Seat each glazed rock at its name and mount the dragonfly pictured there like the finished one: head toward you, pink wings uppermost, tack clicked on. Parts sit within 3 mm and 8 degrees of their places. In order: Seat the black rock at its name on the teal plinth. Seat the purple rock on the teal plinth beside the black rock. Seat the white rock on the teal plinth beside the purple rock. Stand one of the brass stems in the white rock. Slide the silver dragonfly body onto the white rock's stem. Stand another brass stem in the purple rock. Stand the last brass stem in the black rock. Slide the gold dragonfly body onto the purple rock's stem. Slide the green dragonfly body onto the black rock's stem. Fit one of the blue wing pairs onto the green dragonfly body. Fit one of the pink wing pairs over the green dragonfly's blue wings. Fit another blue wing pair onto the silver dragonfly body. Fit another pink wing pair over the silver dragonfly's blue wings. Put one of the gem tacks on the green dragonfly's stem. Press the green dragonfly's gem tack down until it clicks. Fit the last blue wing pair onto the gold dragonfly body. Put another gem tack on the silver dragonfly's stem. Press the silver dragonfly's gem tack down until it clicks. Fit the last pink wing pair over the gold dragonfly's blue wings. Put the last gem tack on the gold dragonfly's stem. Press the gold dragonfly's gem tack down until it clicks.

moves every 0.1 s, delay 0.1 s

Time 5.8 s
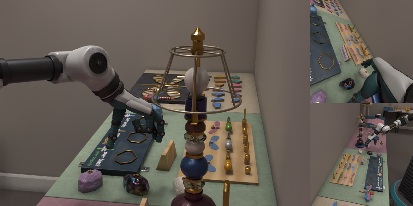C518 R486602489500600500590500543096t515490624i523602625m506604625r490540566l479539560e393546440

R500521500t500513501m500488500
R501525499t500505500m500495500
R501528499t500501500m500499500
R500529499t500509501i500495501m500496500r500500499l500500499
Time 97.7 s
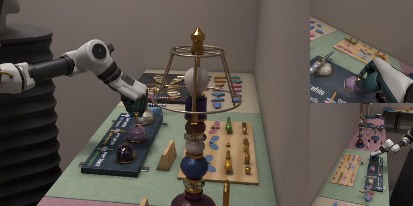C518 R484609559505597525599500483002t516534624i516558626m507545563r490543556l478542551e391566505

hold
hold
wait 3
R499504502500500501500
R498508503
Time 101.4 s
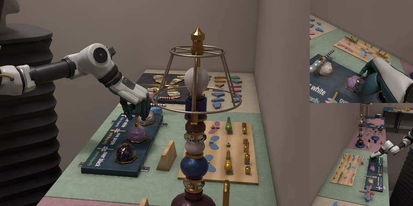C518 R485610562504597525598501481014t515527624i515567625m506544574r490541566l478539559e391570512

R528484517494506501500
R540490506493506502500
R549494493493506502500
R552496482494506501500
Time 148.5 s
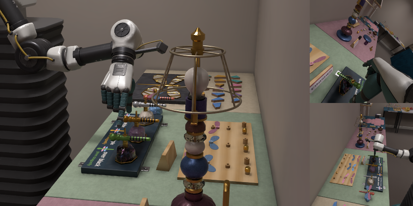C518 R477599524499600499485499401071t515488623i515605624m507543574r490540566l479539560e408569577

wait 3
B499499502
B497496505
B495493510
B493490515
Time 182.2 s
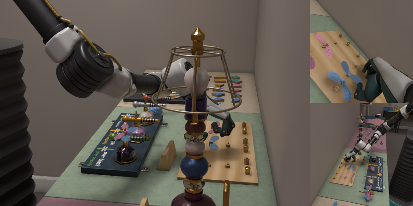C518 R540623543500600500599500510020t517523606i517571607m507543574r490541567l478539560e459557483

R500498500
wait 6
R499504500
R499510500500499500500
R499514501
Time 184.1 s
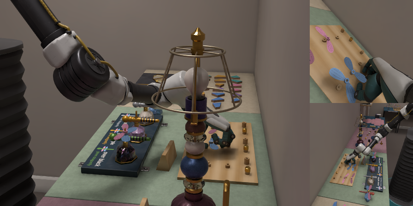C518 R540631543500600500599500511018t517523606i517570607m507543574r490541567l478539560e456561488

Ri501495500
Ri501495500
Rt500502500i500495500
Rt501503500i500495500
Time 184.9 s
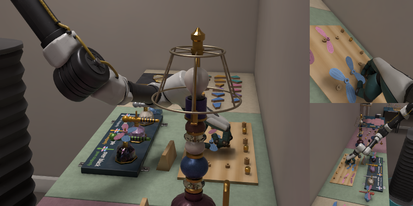C518 R540631543500600500599500511009t517529607i518561608m507543574r490540566l479539559e456561488

Rt500505498i501495498m500500497r500500497l501500497
Rt500504498i501494498m500500497r500500497l501500498
hold
Rm500500497r500500497l500500498
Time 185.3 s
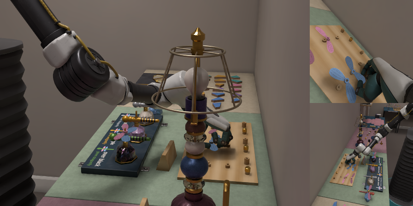C518 R540631543500600500599500511008t518530607i518562608m507543569r490540562l479539556e456561488

R499497500
R499493500m500500497r500501497l500501498
R499489500
R500486500
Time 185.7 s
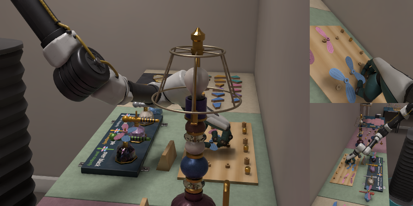C518 R540630543500600500599500511008t518530607i518562608m507543567r490540560l479540554e457561487

R498486501m500501498r500501498l500501499
R494485505
R488484511
R480482519500500501500
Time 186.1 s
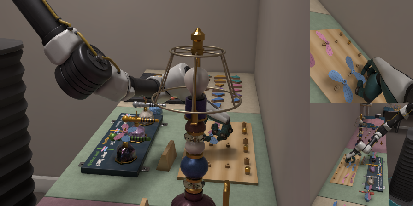C518 R539625544500600500599500511008t518530607i518562608m507544564r490542557l478541552e458559484

R472482525501500501500
R466481531
R462480534
R461480536
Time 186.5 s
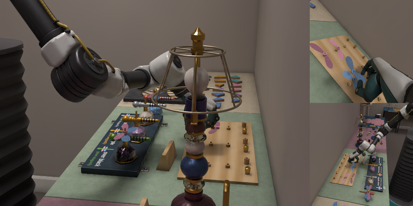C518 R527617554500600501599500511008t518530607i518562608m507544564r490542557l478541552e453563487

R459481536500500501500
R459481537
R460482537501500501500
R460483537
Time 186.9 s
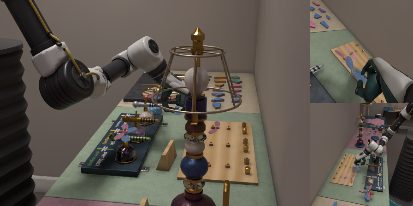C518 R513611567499600501599501511008t518530607i518562608m507544564r490542557l478541552e445570496

R460484536
R464487532
R469490527
R478496520
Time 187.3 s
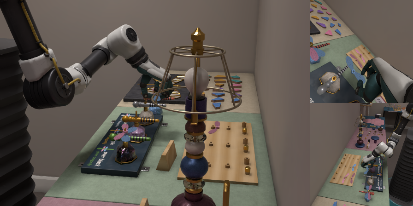C518 R496605583499600502599501511008t518530607i518562608m507544564r490542557l478541552e428577515

R485500514
R492501507
hold
R499498500501500500500
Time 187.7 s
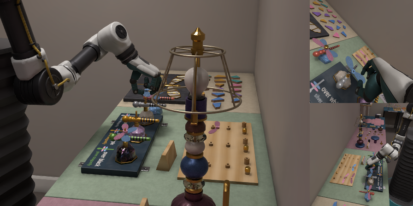C518 R491605588498600502599501511008t518530607i518562608m507544564r490542557l478541552e424577520

Rt498503498r500501500
hold
hold
hold
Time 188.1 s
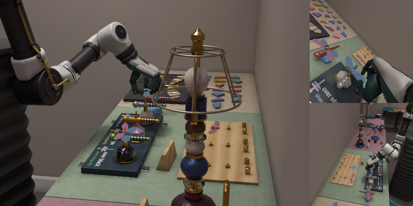C518 R491604588498600503599501511008t517530607i518562608m507544564r490542557l478541552e424577519

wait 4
R499499499
hold
hold
hold
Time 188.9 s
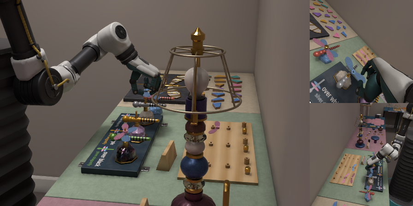C518 R491605587498600503599501511008t517530607i518562609m507544564r490543557l478541552e424577519

R499500500498499499500
R498501500496498499500
R498502500495497498500
R499502500495497498500
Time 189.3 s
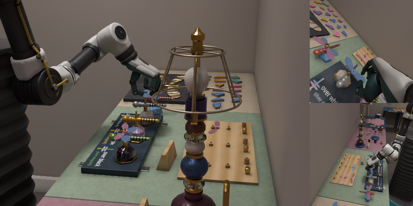C518 R491605587499600499599501513008t517530607i518562609m507544564r490543557l478541552e423577520

R499504500495498498500
R499504500
R499504500499499499500
R499504500
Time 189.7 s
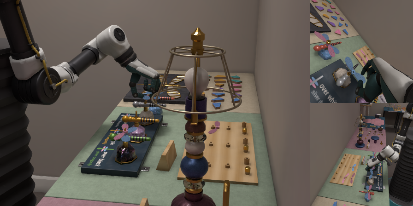C518 R491607587502600494599499516008t517530607i518562609m507544564r490543557l478541552e422577521

R499504500
R499504500
hold
hold
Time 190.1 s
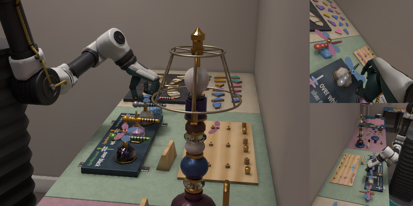C518 R491610587502600494599499516008t517530607i518562609m507544564r490543557l478541552e422577521

hold
R499502500
R499506500
R499507500
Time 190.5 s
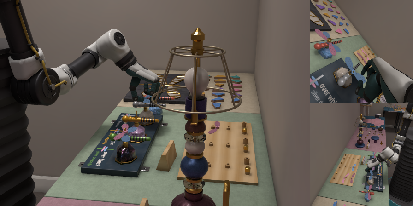C518 R491610587502600494599499516008t517530607i518562609m507544564r490543557l478541552e422577521

R499505500t499502499i501495498
Rt500501499i500498499
Rt500499500i500501500
Rt500496500i500503500
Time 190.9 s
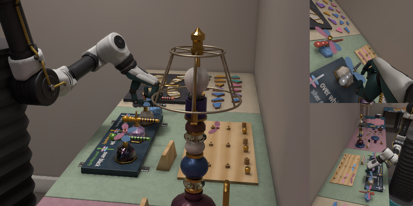C518 R491613587502600494599499516008t517530607i518562609m507544564r490543557l478541552e421577520

Rt499494502i499506500
Rt500495500i499507500m500499505r500500502l500499502
Rt500498499i499504499m500500506r500497504l501497503
Rm500500506r500497504l501497504
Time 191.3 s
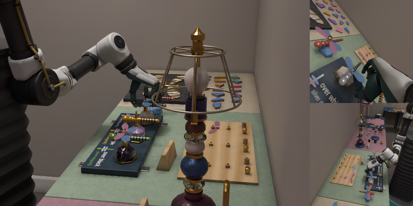C518 R491613587502600494599499516017t517525607i517569609m507544567r490542558l478541553e421577520

Rm500500505r500499502l501498503
Rm500500504r500500502
Rr500500502l500500502
hold
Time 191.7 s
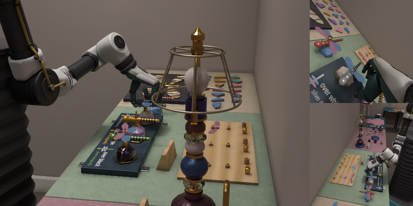C518 R491613587502600494599499516017t517525606i517569608m507544573r490540563l479538558e421577520

Rm500500501r500500502
Rr500500502l500501501
R499496500t500502500i500499500r500500502l500501501
R499490500t500504499i500496499m500500498r500501499l500501499
R505488500t500501500i500499500m499500500r500500501l500500501
R515491499500501500500t500503499i500497499m500500499r500500499l501500499
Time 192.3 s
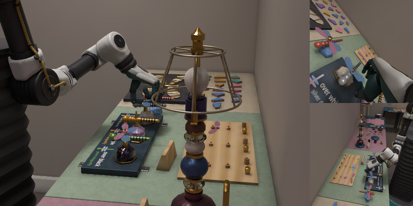C518 R491611587502600494599499516015t517526606i517568607m507544574r490540565l478539559e421577520

R526497498t500499500i500499500m500500501r500500501l501500501
R536501498501501501500t500502499i500497499m500500499r500500499l500501499
R543504499502502501500t500499500i500499500m500500501r500500501l500500501
R548508499502502500500t500500501i500501501
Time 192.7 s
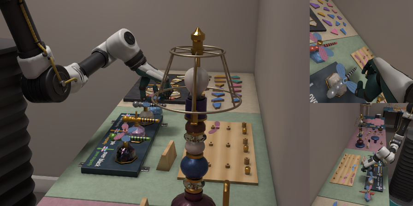C518 R503610586501600494599500515011t517528605i518565607m506544573r490540565l479539558e434574520

R548511499502502500500
R547513500502503500500
R542515501503503500500
R534517502503502500500
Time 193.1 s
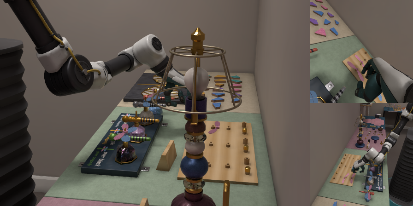C518 R521615586500600497599500512012t517528607i518566608m506544574r490540566l479539559e444570523

R523517502502502499500
R513515502
R504510502501501499500
R500504500
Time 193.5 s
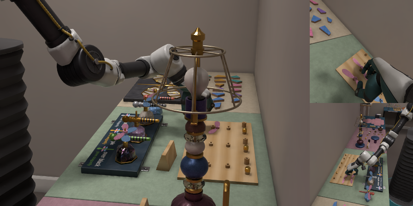C518 R532622587500600499600500509013t517528607i518566608m506544574r490540566l479539559e450565528

hold
R499498500500500500500
R499498500
hold
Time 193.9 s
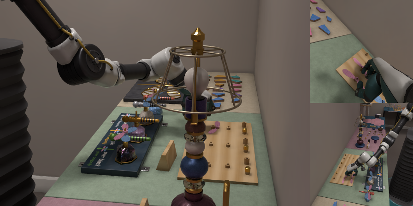C518 R532624587500600500600500508013t517528607i518566608m506544574r490540566l479539559e450565529

hold
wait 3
R498503500
R498508500500499500500
R499511500
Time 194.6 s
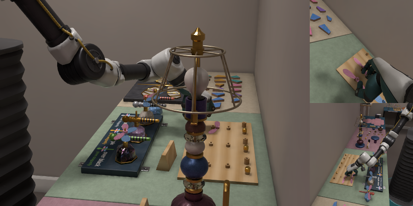C518 R532626587500600500600500509013t517528607i518566608m506544574r490540566l479539559e449565530

R499512500
R499510499
R499506499
R499501499
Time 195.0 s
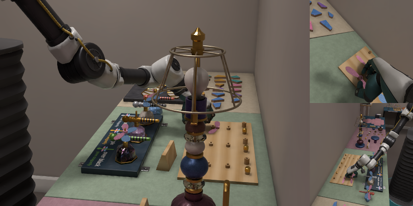C518 R532630587500600500600500509013t517528607i518566608m506544574r490540566l479539559e449565531

hold
hold
Rt500505500i500495500
R499498500
Ri501495500
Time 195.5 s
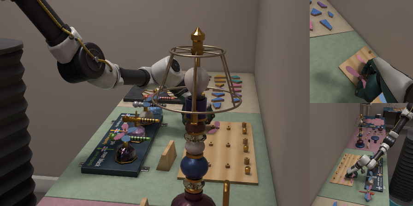C518 R532631587500600500600500509011t517528607i517566608m506544574r490540566l479539559e449565531

Ri501495500
Ri501495500
Rt500502500i500495500
Rt500503500
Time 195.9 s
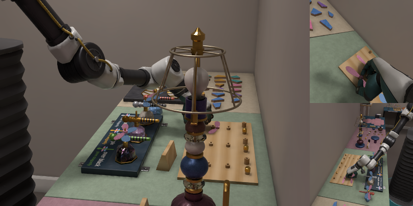C518 R532631587500600500600500509003t517533607i519558608m506544574r490540566l479539559e449565532

Rt501504500i500500499
Rt501500499i501497498
Rt501502497i501495497m500500498r500500498l500501498
Rt500503497i501494497m500500497r500500497l501500497
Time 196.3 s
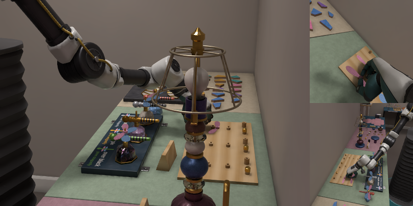C518 R532631587500600500600500509002t518534606i519557608m506544574r490540565l479539559e449565532

Rm500500497l501500497
Ri501494498m500500497r500500497l501500498
Rm500500497r500500497l500500498
Rm500500497l500500498
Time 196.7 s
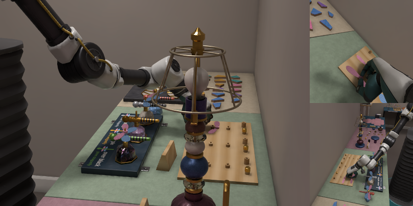C518 R532631587500600500600500509001t518534606i519557608m507544570r491540562l479539556e449565532

Rm500500497r499500497l500500498
R499496499
R499491499m500500497r500501497l500501498
R499487500
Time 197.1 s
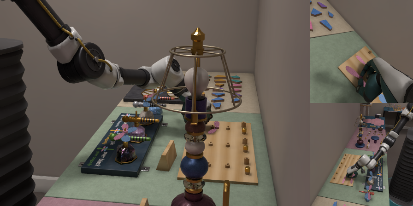C518 R532630587500600500600500509001t518534606i519557609m507544567r490540559l479539553e449565531

R499486500m500500497r500501498l500501498
R498484499
R498480499
R495474500m500501499r500501499l500501499
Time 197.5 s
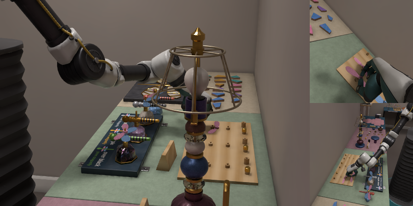C518 R532625587500600500600500509001t518534606i519557609m507544564r490541557l478541551e449565529

R491466502500500499500
R482462503
R471462505501500499500i501494496r499502500
R459467507501500498500
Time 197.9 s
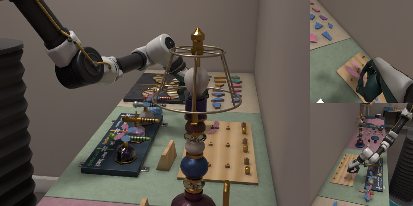C518 R526610589501600500600499509002t518534606i519557609m507545563r490542556l478542551e447568525

R451475509501500497500
R448483509
R447490510500501498500
R450496509500501498500
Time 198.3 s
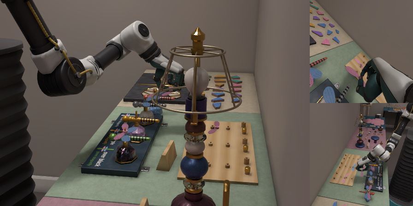C518 R506602592505600501599495509002t518534606i518557609m507545563r490543556l478542551e433574525

R456500508500500498500
R466502506500500498500
R476504504
R486505502
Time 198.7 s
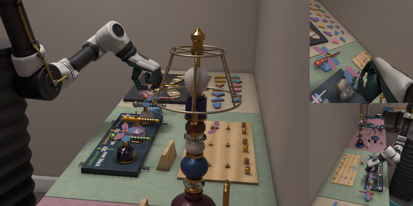C518 R491603595508600501599492508002t518534606i518557609m507545563r490543556l478542551e419576527

hold
R498500501
hold
hold
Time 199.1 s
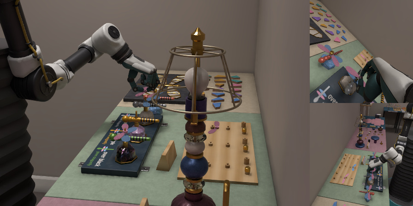C518 R490604595508600501599492508002t518534606i518557609m507545563r490543556l478542551e418576528

hold
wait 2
R499500500501498500500
R500502499502496500500
R500503499503494501500
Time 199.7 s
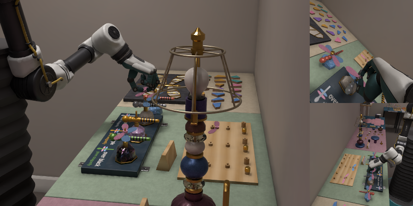C518 R490605596507600503599492511002t518534606i518557609m507545563r490543556l478542551e418577526

R500503499503494501500
R500504499502496500500
R499505500501498500500
R499505500
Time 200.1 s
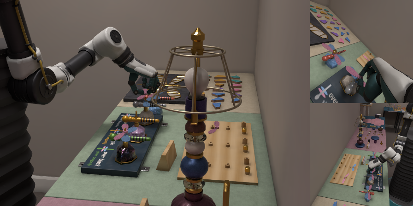C518 R490607595506600506598493516002t518534606i518557609m507545563r490543556l478542551e419577523

R499504500500499500500
R499504500
R499503500
hold
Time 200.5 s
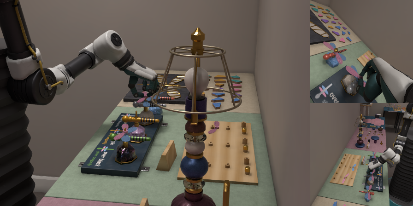C518 R490609595506600506598493517002t518534606i518557609m507545563r490543556l478542551e419577522

hold
R499499500
Rt499503499
hold
R499500500
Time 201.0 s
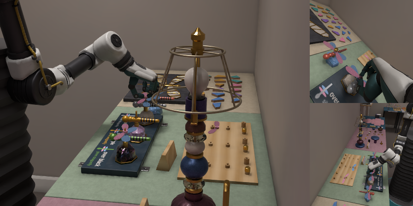C518 R490610595506600506598493517002t517534606i518556608m507545563r490543556l478542551e419577522

R499503500
R499504500t500502499i501497499
Rt500500499i500500501
Rt500498500i500502500
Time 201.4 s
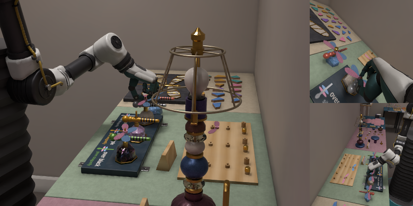C518 R490611595506600506598493517002t517534607i519556608m507545563r490543556l478542551e419577522

Rt500495501i499505500
Rt500493500i499509499m500499503r500499502l500499501
Rt500497500i499507500m500499507r500498506l501498505
Rm500498507r500499504l500499504
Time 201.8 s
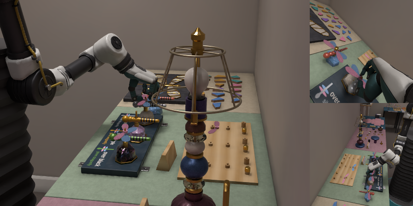C518 R490611595506600506598493517011t517528607i518563608m507544564r490543557l478541551e419577522

Rt501502500m500500506r501497504l501498504
Rm500500505r500499504l501499504
Ri500499500r500498503
Rr500500502l500501503
